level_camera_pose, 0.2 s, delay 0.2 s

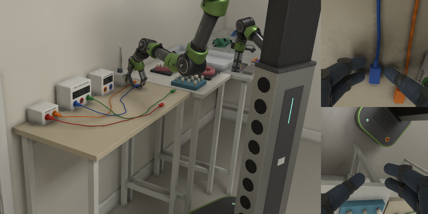R 430 645 2114, -14 94 -30, -10 -31 -94, 27, tips 0 -22 146, 12 22 147, -12 21 147. L -87 751 2087, 3 100 6, -87 0 49, 25, tips 0 22 145, 12 -21 146, -12 -21 146. Base. Camera 769, 2 39 92, 100 -5 0
R607661779486594470490469406027t500500500i500500500m500500500 L478688772503600506413500549025t500500500i500500500m500500500 B500500500

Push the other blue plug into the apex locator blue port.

L478688772503600506413500549013t500493500i500507500m500507500
